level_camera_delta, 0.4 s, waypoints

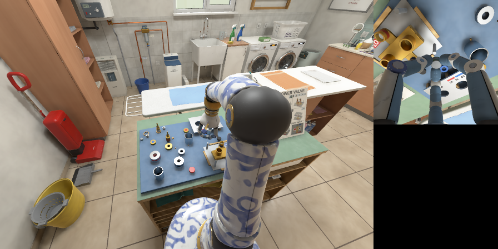R 107 528 480, 0 100 0, -60 0 80, 14, tips 0 -14 146, 14 7 146, -13 7 147. Base. Camera 686, 0 68 73, 100 0 0

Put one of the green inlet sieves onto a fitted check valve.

R586501458500516500486t500504498i495498498m505497497 B500500500
